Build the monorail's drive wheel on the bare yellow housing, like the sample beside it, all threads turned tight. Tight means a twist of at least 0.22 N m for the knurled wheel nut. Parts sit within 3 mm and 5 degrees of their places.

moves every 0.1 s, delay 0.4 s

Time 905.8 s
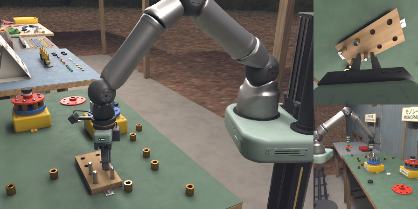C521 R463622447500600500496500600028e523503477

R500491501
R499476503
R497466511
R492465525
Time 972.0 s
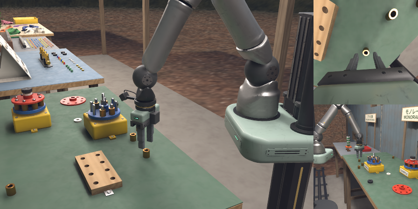C521 R492621475500600500549500587044e539486486

R500512500
R500523500
R500519500
R500508500
hold
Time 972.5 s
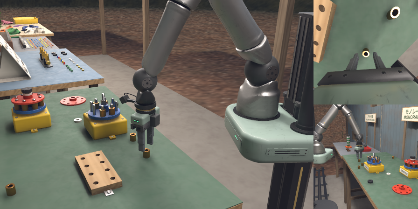C521 R492622475500600500549500587044e538486486

hold
R500500501500500501460
R500500501500500501460
R500500500500500500467
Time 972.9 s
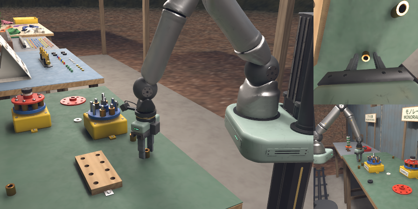C521 R492629475500600500549500587044e533491484

hold
R500497500
R498484502
R495470505
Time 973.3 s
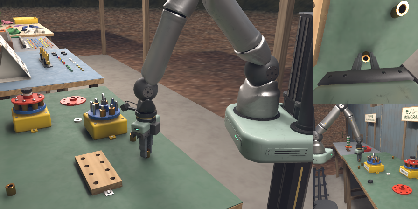C521 R492629475499600500549500587023e534490484

R488462511
R480462517
R473465522
R471469525
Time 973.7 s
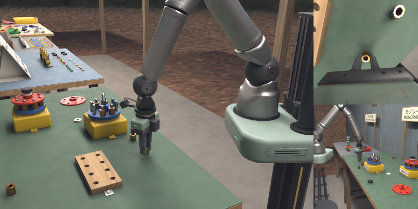C521 R491622476500600500549500587023e538487486

R468473528
R467476529
R466480530
R465482530
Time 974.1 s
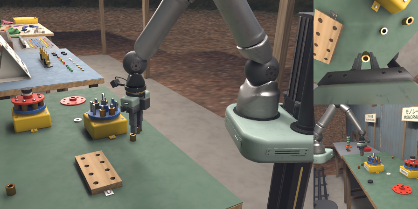C521 R480607485500600500549500587023e542482493

R464483531
R464485531
R464488532
R464491531
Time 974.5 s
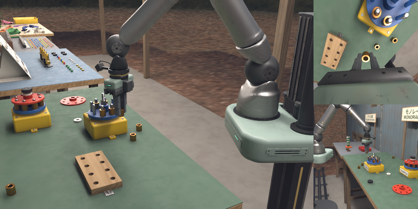C521 R465597498500600500549500587023e538484498

R465497530
R470504526
R482510516
R494511505
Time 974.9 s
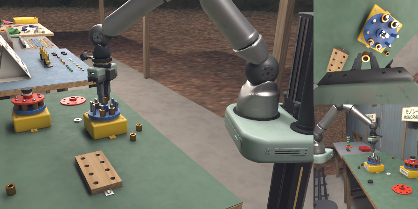C521 R449592512500600500549500587023e529491504

R500507499
hold
hold
R500500500
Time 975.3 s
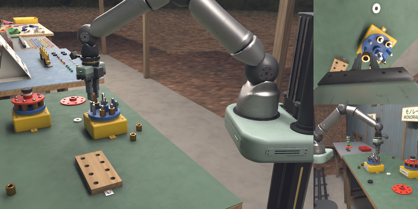C521 R441595519500600500549500587023e522498508

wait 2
R499505500
R499511500
R499517500
R500521500
R500523500
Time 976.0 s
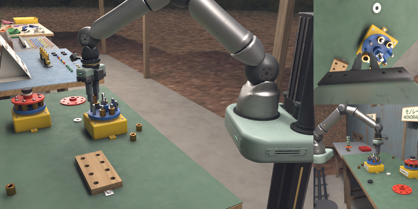C521 R441596519500600500549500587023e522498507

R500522500
R500513500
hold
hold
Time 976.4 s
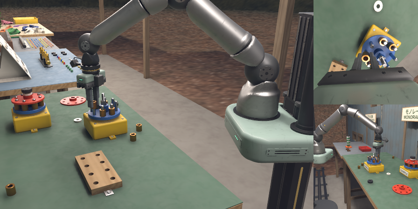C521 R441603519500600500549500587023e520501508

hold
hold
hold
hold
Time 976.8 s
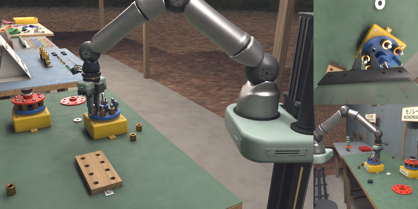C521 R441608519500600500549500587023e518503508

R500502500500500500510
R500502500500500500508
R500500500
R500487500
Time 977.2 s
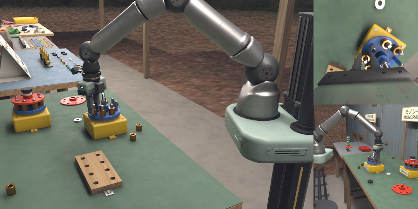C521 R441608519500600500549500587023e518503508

R500472500500500500513
R501460500
R503454499
R510452496
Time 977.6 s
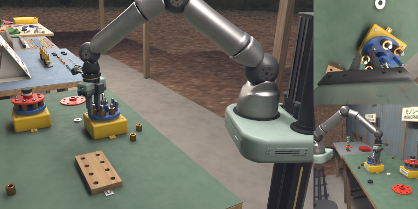C521 R441609519500600500549500587031e518503508

R518456493
R530474489
R539497486
R541516485
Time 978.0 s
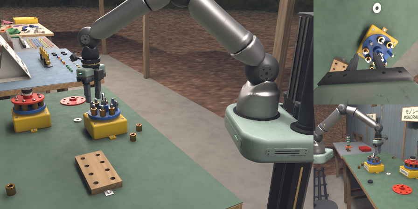C521 R442590519500600500549500587044e526494507

R538528486
R534536488
R531539489
R527542490
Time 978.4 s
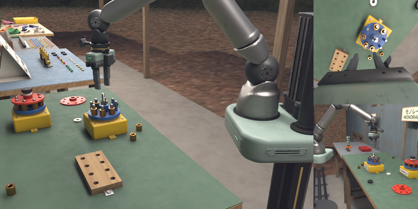C521 R454582514499600500549501587044e536486505

R524544491
R520545492
R515544494
R508534497
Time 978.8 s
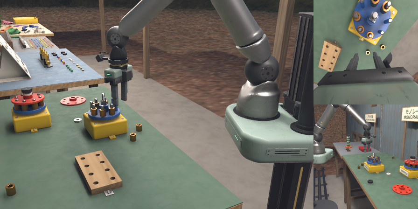C521 R469596509500600500549500587044e541482503

R502521499
R500509500
R500503500
hold
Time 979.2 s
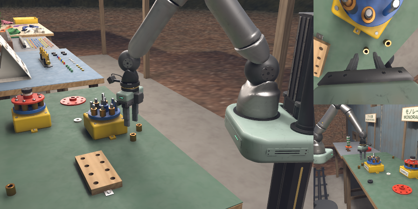C521 R478618505500600500549500587044e533488501

hold
R500512500
R500523500
R500519500
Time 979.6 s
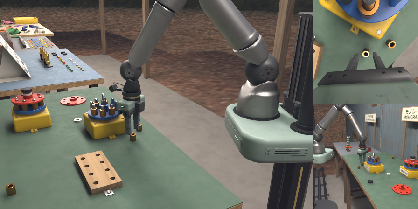C521 R479622505500600500549500587044e531489501

R500508500
hold
hold
R500500501500500500460
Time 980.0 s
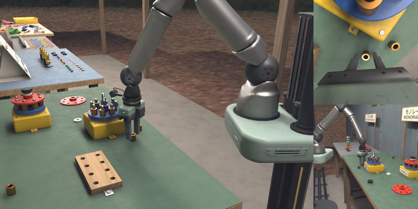C521 R479628505500600500549500587044e528492501

R500500501500500500460
R500500500500500500467
hold
R500497500
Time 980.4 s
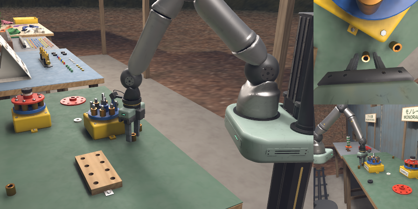C521 R479629505500600500549500587044e527494502

R500484501
R498470503
R495460508
R491457513
R487458520
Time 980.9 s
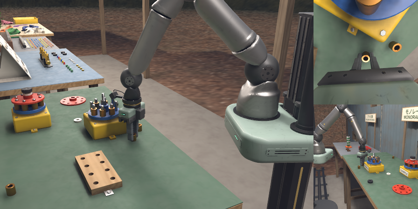C521 R479629505500600500549500587023e527493502

R483462525
R480467528
R478471531
R477475534
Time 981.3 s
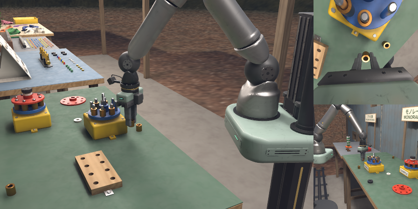C521 R476610510500600500549500587023e538484504

R475480536
R476490535
R479500531
R487508519
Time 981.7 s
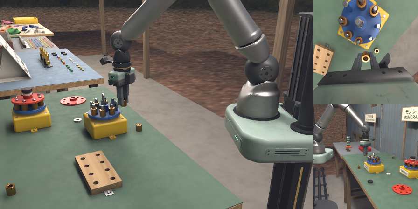C521 R468598521500600500549500587023e539484508

R495511506
R500507500
R501502499
hold
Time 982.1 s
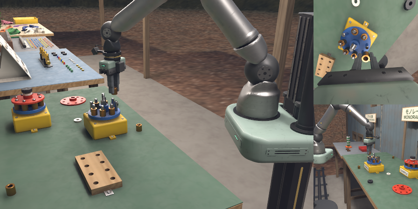C521 R457593537500600499549500587023e532489515

hold
R499505500
R499511500
R499518500
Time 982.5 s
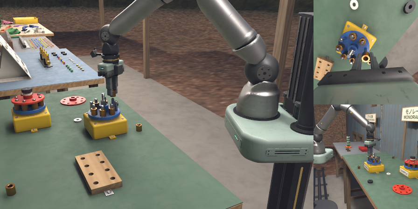C521 R457596537500600500549500587023e531490515

R500521500
R500523500
R500522500
R500514500
